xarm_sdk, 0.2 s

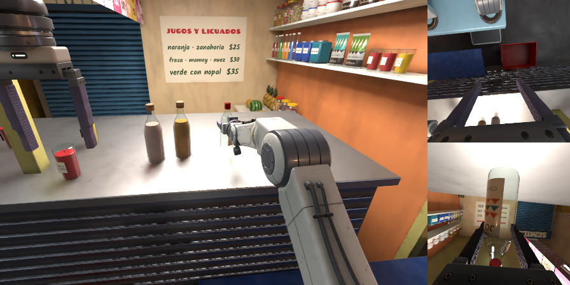R 1057 -146 128, 98 5 -18, -5 100 0, 53. L 574 204 279, 0 0 -100, 0 100 0, 80. Camera 252 -10 416, 90 -9 -42, -10 -99 0
right.set_servo_cartesian([1057.4, -146.2, 127.9, -178.9, 79.6, -176.2])
right.set_gripper_position(564)
left.set_servo_cartesian([574.4, 204.0, 278.7, 179.9, 0.0, 180.0])
left.set_gripper_position(850)

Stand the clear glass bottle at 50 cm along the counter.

right.set_servo_cartesian([1050.8, -152.5, 127.7, -179.1, 79.7, -176.4])
right.set_gripper_position(458)
left.set_servo_cartesian([573.9, 204.1, 278.9, 179.9, 0.0, 180.0])
